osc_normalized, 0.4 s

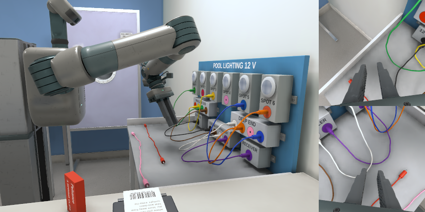R 517 -71 139, 33 -36 -87, -79 -61 -4, 25. L 542 331 179, 32 39 -86, 78 -63 1, 26. Base. Camera 259 -982 388, 21 96 -18, 98 -21 0

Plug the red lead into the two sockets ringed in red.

[-0.191, -0.256, -0.225, -0.017, 0.032, -0.456, 0.60, -0.230, 0.114, -0.334, -0.006, -0.005, 0.455, 0.60, 0.000, 0.000, 0.000]
